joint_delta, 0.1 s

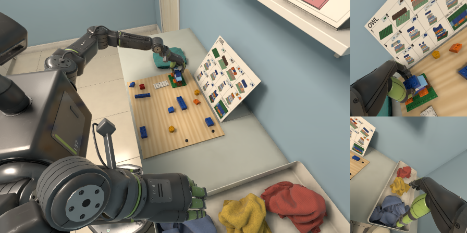R joints 3 124 27 128 -74 64 -127, 370 -261 414, 0 0 -100, 100 0 0, 96, tips 15 -12 123, 21 106 124, 4 106 125, -13 107 122, -28 104 102. L joints 60 76 -75 79 78 -38 14, 516 523 99, 1 -1 -100, -99 -10 -1, 26, tips 15 -25 124, 24 -66 125, 6 -66 125, -10 -42 56, -22 -42 51. Torso joints 437. Base. Camera 377 -349 820, 7 59 -80, 99 -16 -3

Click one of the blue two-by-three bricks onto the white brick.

L500500500500501499499502t500502500i500498500m500498500r500500500l501500500 B500500500
